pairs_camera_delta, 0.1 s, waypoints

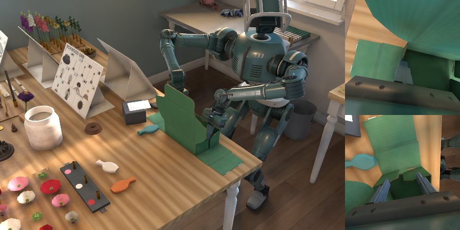R 23 -12 1793, 1 82 57, 78 -36 51, 71. L 159 100 1634, -32 89 32, -64 -45 62, 0. Base. Camera 1109, 0 -82 -57

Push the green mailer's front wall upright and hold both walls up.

R: position x=-4 y=+10 z=+7 rotation rx=+0.3 ry=-0.4 rz=-0.1 grip=+1 | L: position x=+30 y=+1 z=-36 rotation rx=+3.7 ry=+2.8 rz=-3.9 | base forward=+0 left=+0 turn_left=+0.0
